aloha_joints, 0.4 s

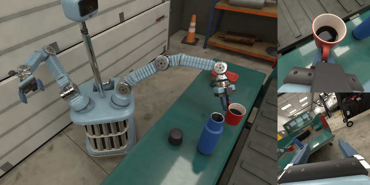R joints -16 -55 -20 139 36 29 127, 320 -262 237, 87 49 -7, 45 -84 -32, 94. L joints 72 27 25 47 6 66 -57, 438 757 93, 62 10 -78, 9 -99 -6, 18. Torso joints 253. Camera 1011 262 815, -73 3 -68, 9 99 -6
[1.254, 0.474, 0.430, 0.812, 0.104, 1.145, -0.997, 0.19, -0.286, -0.963, -0.348, 2.423, 0.623, 0.514, 2.215, 1.00, 0.253]

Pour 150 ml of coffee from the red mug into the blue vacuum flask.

[1.043, 0.285, 0.341, 0.960, -0.111, 0.992, -0.714, 0.00, -0.286, -0.963, -0.347, 2.424, 0.623, 0.514, 2.215, 1.00, 0.253]
